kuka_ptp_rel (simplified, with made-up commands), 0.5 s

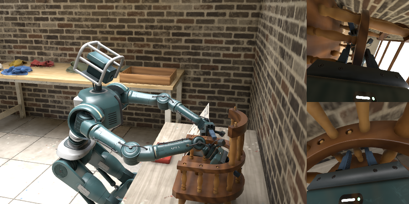R joints 73 24 -59 53 26 -47 -137, 793 -271 265, 87 -12 -48, -14 -99 0, 40. L joints 90 -1 -119 35 42 44 -23, 678 -129 325, 29 -96 0, 0 0 100, 44. Torso joints 190. Base. Camera 702 -1446 965, -23 92 -32, 97 24 0

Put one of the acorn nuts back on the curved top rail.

R: PTP_REL {A1 -2.95, A2 5.77, A3 0.22, A4 13.78, A5 -1.75, A6 -6.31, A7 4.08}
L: PTP_REL {A1 1.71, A2 8.44, A3 1.93, A4 11.80, A5 -0.11, A6 -2.27, A7 -4.10}
